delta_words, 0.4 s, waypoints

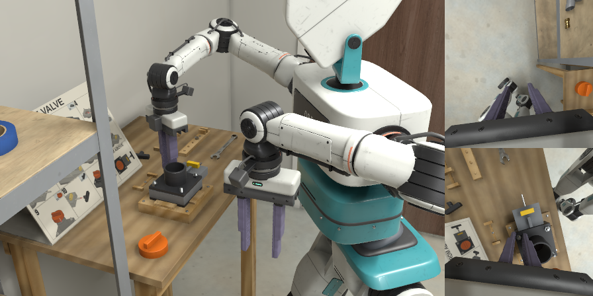R -159 718 1278, 0 100 0, 64 0 -77, 19. L 59 636 816, 0 100 0, -93 0 37, 50. Base. Camera 804, -1 46 89, 100 2 0

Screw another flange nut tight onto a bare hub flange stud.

R left 1 ccw 54 L right 0 B500500500
